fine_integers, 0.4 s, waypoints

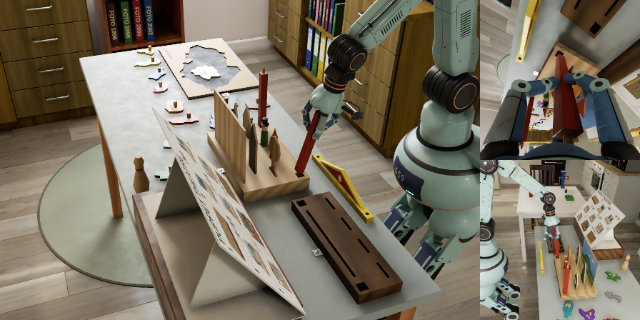R 393 -15 1055, 17 -17 -97, 98 3 17, 13, tips 0 -11 143, 16 6 145, -15 6 145. Base. Camera 1045 1132 1878, -29 -76 -58, -94 35 1
39288,-1453,105491,20275,20661,-6,1298,0,-1074,14292,1582,578,14450,-1489,555,14457,0,0,0

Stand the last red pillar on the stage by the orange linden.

38851,-1647,104884,20435,20199,417,1068,0,-374,13896,-1718,-22,12250,1914,-250,12153,-13,-8,1
